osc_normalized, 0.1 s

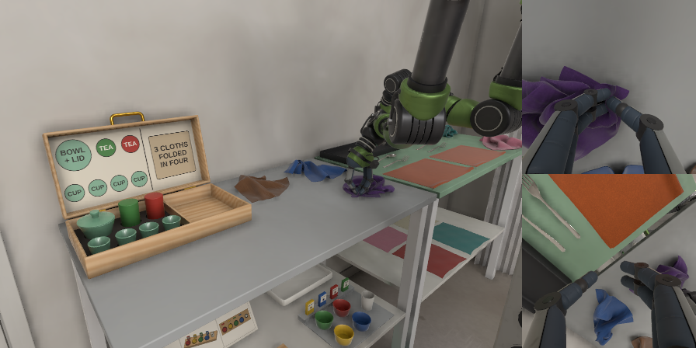R 521 -308 992, 0 0 -100, -83 56 0, 32, tips 0 -25 145, 12 24 147, -12 24 147. L 439 -53 868, 0 0 -100, 38 93 0, 0, tips 0 4 145, 12 -6 146, -12 -7 146. Base. Camera -204 841 1290, 76 -57 -32, -60 -80 -1

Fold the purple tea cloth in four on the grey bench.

[0.000, 0.000, 0.000, 0.000, 0.000, 0.000, 0.49, 0.000, 0.000, 0.000, 0.000, 0.000, 0.000, 0.000, 0.000, 0.000, 0.001, 0.003, 0.022, 0.000, 0.000, 0.000, 1.00, 0.000, 0.000, 0.000, 0.000, 0.000, 0.000, 0.000, 0.000, 0.000, 0.000, 0.000, 0.000]
